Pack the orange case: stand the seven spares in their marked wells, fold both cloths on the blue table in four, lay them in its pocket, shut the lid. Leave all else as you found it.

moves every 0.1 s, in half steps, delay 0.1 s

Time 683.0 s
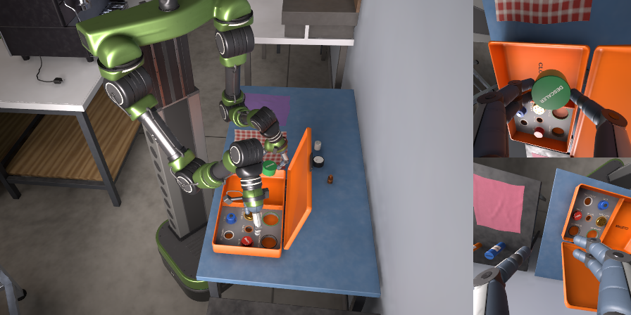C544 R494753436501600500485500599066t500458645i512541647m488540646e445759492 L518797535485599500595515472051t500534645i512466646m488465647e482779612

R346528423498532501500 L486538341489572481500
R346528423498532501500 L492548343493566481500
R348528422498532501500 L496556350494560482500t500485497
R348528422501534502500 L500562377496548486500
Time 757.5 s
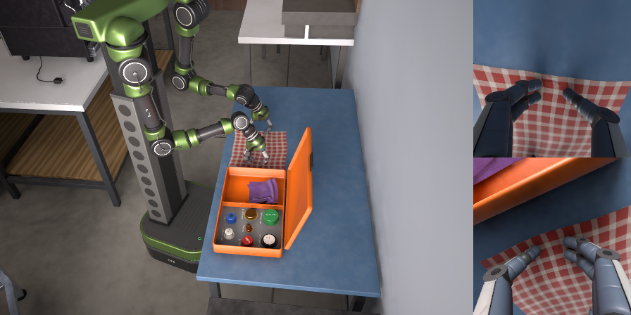C544 R506830580501600500408500540034t500474645i512525646m488525646e407779564 L513830632500600500600500490032t500525645i512476646m488476647e421776677

R498504498m500496500 Lt500495500i500505500m500505500
Rt500504500i500496500m500496500 Lt500496500i500504500m500505500
Rt500504500i500496500m500496500 Lt500496500i500504500m500504500
Rt500504500m500496500 Lt500496500i500504500m500504500
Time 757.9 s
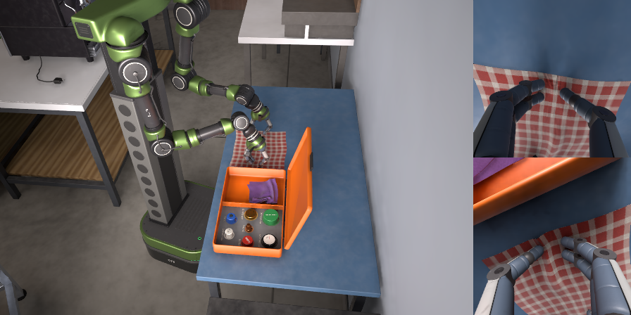C544 R506830580501600500408500540024t500479645i512520646m488521646e407779564 L513830632500600500600500490021t500520645i512481646m488482646e421776677

Rt500504500i500496500m500496500 Lt500496500i500504500m500504500
Rt500503501i500496501m500496501 Lt500496500i500504500m500504500
Rt500503501m500496501 Lt500496501i500504501m500504501
Rt500504500i500496500m500495500 Li500504501m500504501
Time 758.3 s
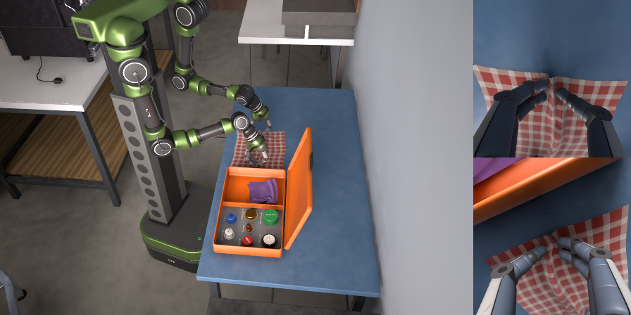C544 R506830580501600500408500540016t500483645i512516647m488517647e407779564 L513830632500600500600500490011t500515645i512486646m488486646e421776677

Rt500505500i500495500m500494500 Lt500496500i500504500m500504500
Rt500505500i500495500m500494500 Lt500495500i500505500m500505500
Rt500504500i500495500m500494500 Lt500495500i500505500m500505500
Rt500505500i500495500m500494500 Lt500496500i500504500m500505500
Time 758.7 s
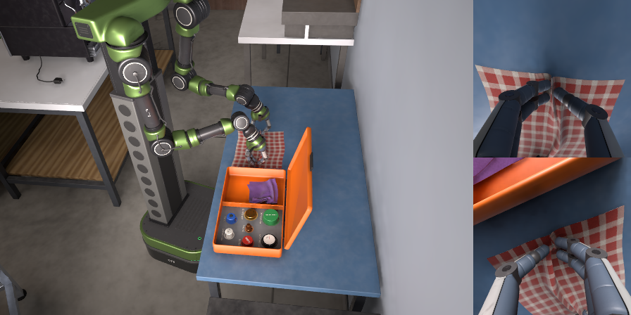C544 R506830580500600500408500540006t500488645i512511647m488512647e407779564 L513830632500600500600500490001t500510645i512491646m488491647e421776677

Rt500505500i500495500m500494500 Lt500496500i500505500m500505500
Rt500505500i500495500m500495500 Lt500495500i500505500m500506500
Rt500505500i500495500m500494500 Lt500499500i500505500m500506500
R498506498t500506500i500495500m500494500 Lt500500499i500506499m500506499
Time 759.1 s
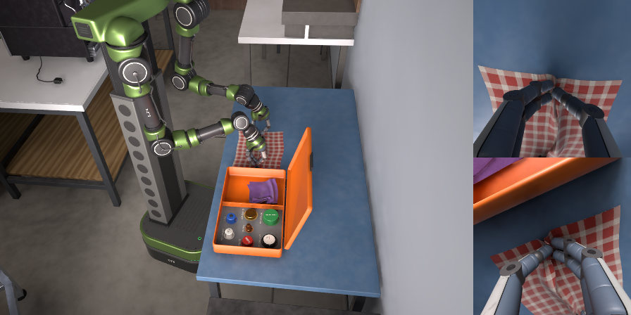C544 R506830580500600501408500540000t500492646i512507647m488508647e407779564 L513830632500600500600500490000t500509646i512494647m488494648e421776677

Rt500502499i500494499m500498499 Lt500493497m500506497
Rt500503499i500497499m500496499 Lt500484493i500510495m500511494
Rt500512495i500491496m500490496 Lt500477489i500515492m500516492
Rt500520490i500485493m500484493 Lt500477487i500517491m500516491
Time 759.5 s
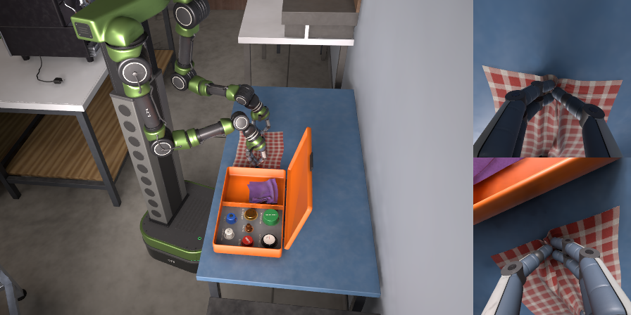C544 R506830580501600500408500540000t500492647i512506647m488506648e407779564 L513830632500600500600500490000t500508646i512495647m488497647e421776677

Rt500524486i500481490m500481490 Lt500478488
hold
R496506498t500523487
R496494498i500482491 L498492502
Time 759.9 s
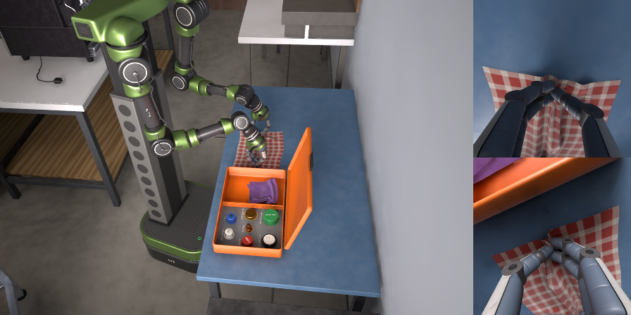C544 R506830580501600500408500540000t500494646i512506647m488504646e407780564 L513830632500600500600500490000t500507645i512496647m488497646e421776677

R496476498 L498474502
R498450500m500484492 L498450504
R498428502 L498426506
R498410508 L498410510
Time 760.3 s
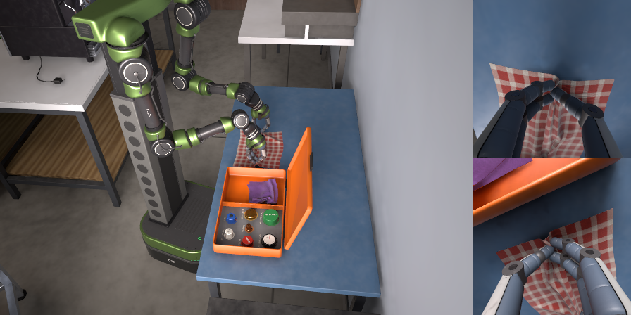C544 R506824580500600500408500540000t500495645i512506647m488501645e407780565 L513824632500600500600500490000t500507645i512496647m488497646e421776677

R498400514 L500400514
R500394518 L500394518
R500392520 L500392522
R500400520 L500400520
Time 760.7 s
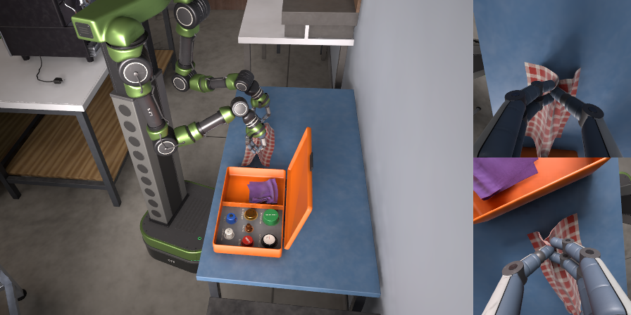C544 R507810582500600500408500540000t500495645i512506647m488501645e410779565 L513810634500600500600500490000t500507645i512496647m488497646e422777675

R500416516 L500416518
R498440512 L498442512
hold
hold
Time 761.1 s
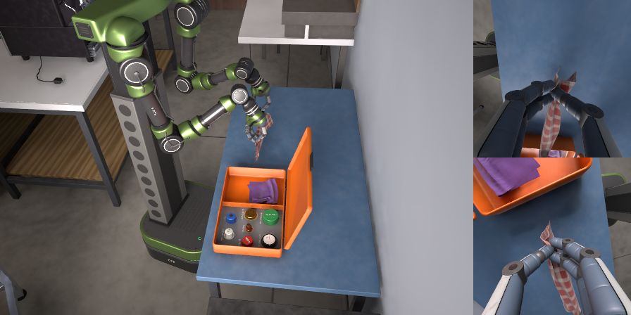C544 R507797585500600500408500540000t500495645i512506647m488501645e416778568 L514797637500600500600500490000t500507645i512496647m488497646e425778672

hold
hold
L498498500
R506504498 L506504500
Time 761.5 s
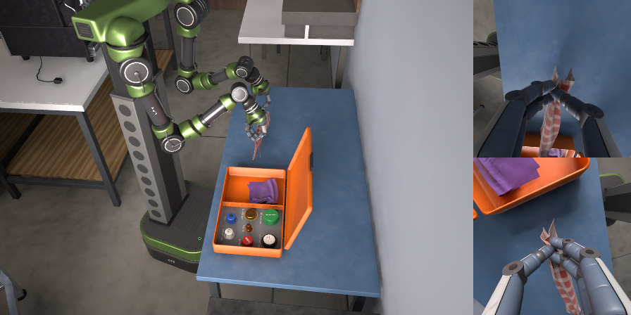C544 R507797585500600500408500540000t500495645i512506647m488501645e416778568 L513797637500600500600500490000t500507645i512496647m488497646e425778672

R522514496 L522514498
R538526493 L538526497
R552538493 L554536495
R562546491 L562546493
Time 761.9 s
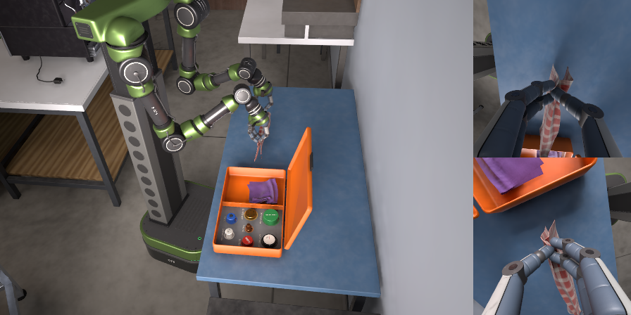C544 R512800585500600500408500540000t500495645i512506647m488501645e419778568 L518800637500600500600500490000t500507645i512496647m488497646e429779670

R568552491 L568552493
R572556490 L570556493
R574560490 L572558490
R574562488 L574560490
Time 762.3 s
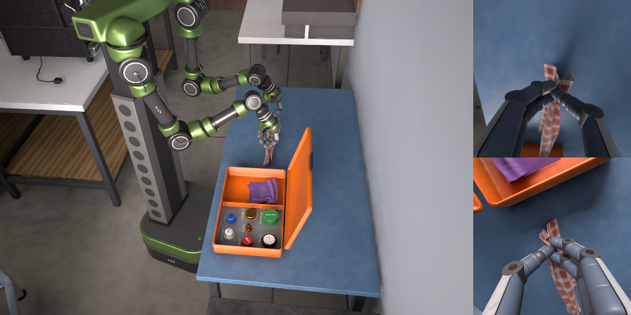C544 R523809583499600500408499540000t500495645i512506647m488501645e426776569 L530809635499600500600501490000t500507645i512496647m488497646e436779667

R574562488 L574562490
R574562488 L574562490
R574560490 L574560492500498498500
R572558490 L572556492
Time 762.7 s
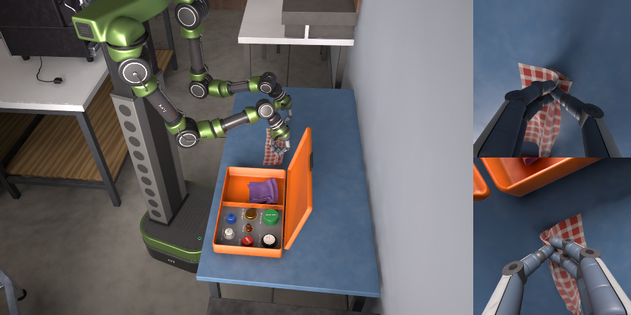C544 R535819582499600500408499540000t500495645i512506647m488501645e435772570 L542819634499600500600501490000t500507645i512496647m488497646e445780663

R568552491 L568552493
R562544491 L560544493
R554536491 L554534493
R540524493 L540524495
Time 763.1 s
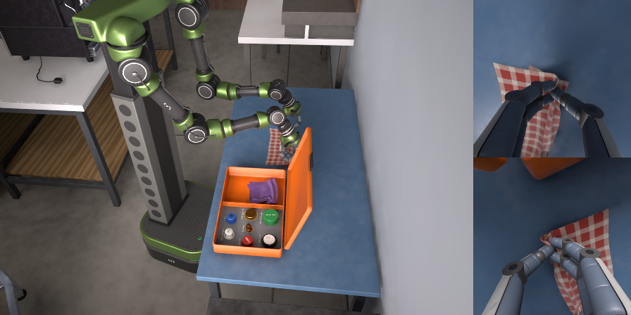C544 R546827580499600500408499540000t500495645i512506647m488501645e445768571 L553827633500600500600500491000t500507645i512496647m488497646e453779661

hold
R508504498
L500500500
hold
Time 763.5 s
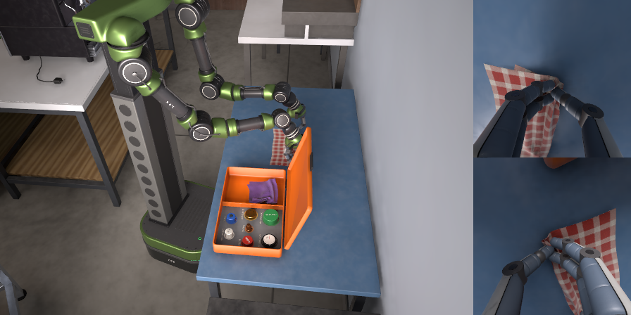C544 R549828580500600500408500540000t500495645i512506647m488501645e448766571 L556829632500600500600500491000t500507645i512496647m488497646e456779660

R498500498
hold
Rt500519489i500484492m500489494 Lt500482490i500514493m500513493
R498498498t500506495i500496496m500501498 L498496500t500494496i500503497m500502497
R498496498t500491499i500508499m500514501 Lt500508500i500490500m500489500
Rt500485500i500513500m500516501 Lt500513500i500486500m500484500
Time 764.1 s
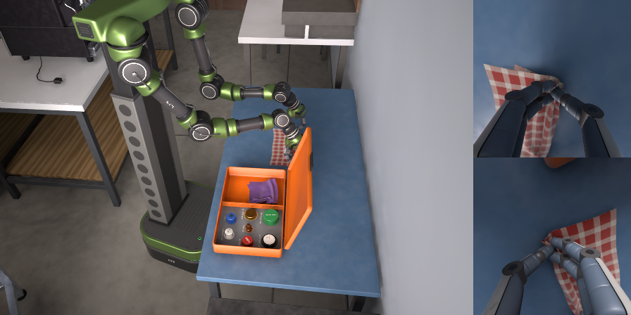C544 R549829580500600500408500540000t500495645i512507646m488502645e448766571 L556829632500600500600500491000t500507645i512495646m488496646e456779660

Rt500483502i500514501m500518502 Lt500515501i500485501m500484501
Rt500490501i500509501m500510501 L498498498t500509501i500491501m500491501
R498486502t500497500i500503500 L498486498t500503500
R498464502m500501500 L496464500
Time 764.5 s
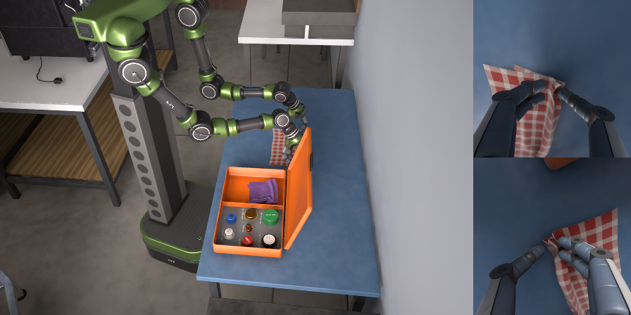C544 R549828580500600500408500540023t500479645i512519647m488519646e448766571 L556828632500600500600500491022t500520645i512481647m488481646e456779660

R496444506500506500500t500501500 L490442504500492500500
R494436512500514500500m500499500 L480430510500484500500
R493444526500526500500 L462434521500468500500i500501500
R489462538500538500500 L445448535500454500500
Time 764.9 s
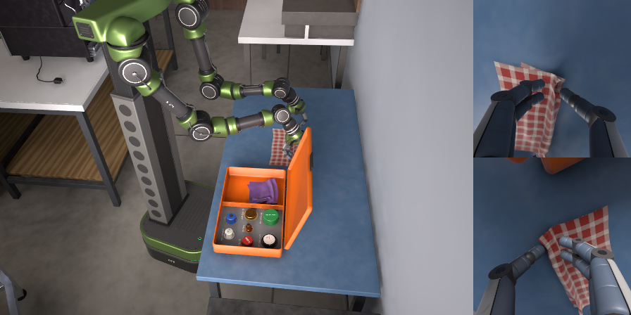C544 R549821581500600500410500543023t500480645i512519646m488519646e448766572 L554820633500600500600500496023t500520645i512481647m488481647e455779660

R487478550500550500500 L425460548500438500500
R485486558500558500500 L409460560502426500500
R485488564498562500500 L397460568502420500500
R485490566498564500500 L391460570502416500500
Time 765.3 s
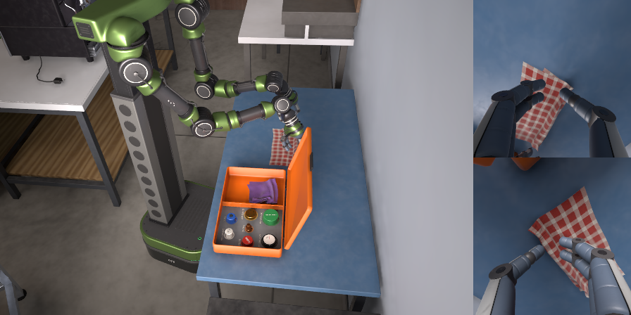C544 R547817589500600500425500566022t500480645i512519646m488519646e451763578 L543813641500600500596500529022t500520645i512481647m488481647e445780663

R485492568500566500500 L390462572500414500500
R485494568500568500500 L390462572500412502500
R485496564500566500500 L390462572500412502500
R485498560500562500500 L390462572502412502500
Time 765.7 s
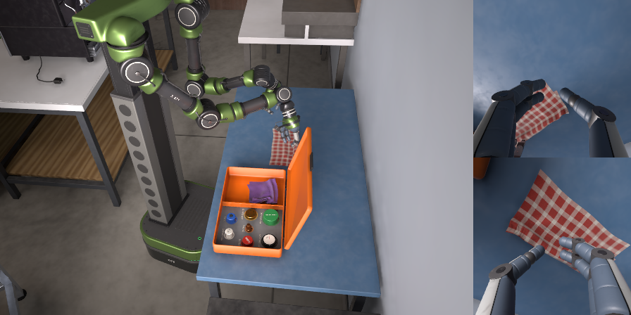C544 R545816598500600500449500586022t500480645i512519646m488519646e455759583 L528808651501600499576500565022t500520645i512481647m488481647e436780666

R487506550500552500500 L399466564502420502500
R489520534500536500500 L415472554502434502500
R492524520500522500500 L439480537502452502500
R494520508 L462488521
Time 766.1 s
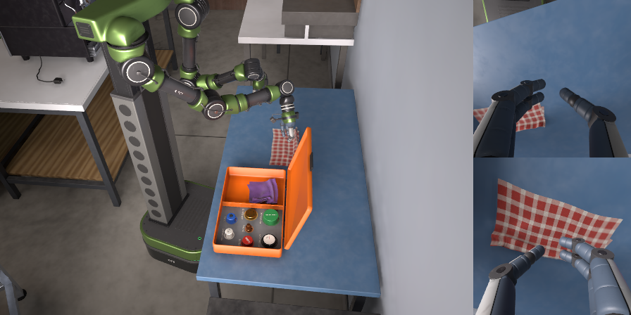C544 R544818608500600500478500598022t500480645i512519646m488519646e461751590 L511802663501600500538500593022t500520645i512481647m488481647e426778669

hold
R498502500
L496498500500498500500
hold
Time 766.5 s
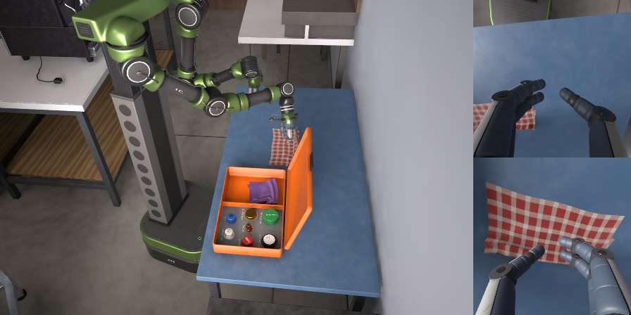C544 R543820608500600500481500598022t500480645i512519646m488519646e462751591 L508801665500600500530500595022t500520645i512481647m488481647e425778669

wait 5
R496498498
hold
hold
R498498498
